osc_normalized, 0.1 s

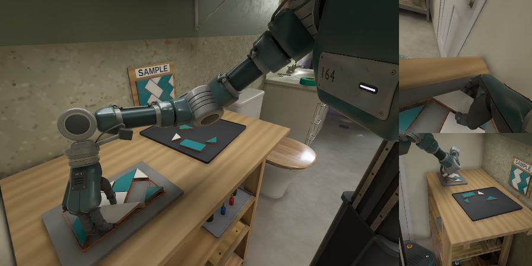R 527 -25 39, -10 -19 -98, -8 98 -18, 44, tips 15 16 124, 24 75 125, 6 75 125, -10 43 56, -22 42 51. Base. Camera 294 263 424, 3 -87 -49, -100 -2 -1

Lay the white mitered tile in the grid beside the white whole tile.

[0.002, 0.003, 0.000, 0.000, 0.000, 0.000, 0.38, 0.000, 0.000, 0.000, 0.000, 0.000, 0.000, 0.000, 0.000, 0.000, 0.000, 0.000, 0.000, 0.000, 0.000, 0.000, 0.000, 0.000, 0.000]
